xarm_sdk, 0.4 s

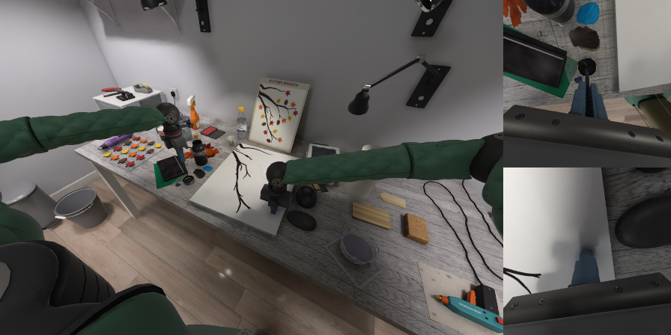R 576 103 789, 0 0 -100, -6 -100 0, 0. L 613 553 911, -1 0 -100, -47 -88 1, 7. Base. Head 21 41. Camera 139 36 1405, 70 27 -66, 35 -93 0
right.set_servo_cartesian([575.7, 102.7, 789.4, -179.8, 0.0, -3.4])
right.set_gripper_position(0)
left.set_servo_cartesian([613.3, 553.4, 911.3, 179.6, 0.3, -27.8])
left.set_gripper_position(54)
base.move(0.0, 0.0, 0.0)
head.move(20.8, 40.7)

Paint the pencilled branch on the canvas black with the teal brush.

right.set_servo_cartesian([576.2, 102.1, 785.9, -179.9, 0.0, -3.4])
right.set_gripper_position(4)
left.set_servo_cartesian([613.6, 554.4, 910.8, 179.9, 0.6, -27.8])
left.set_gripper_position(0)
base.move(-0.1, 0.0, 0.0)
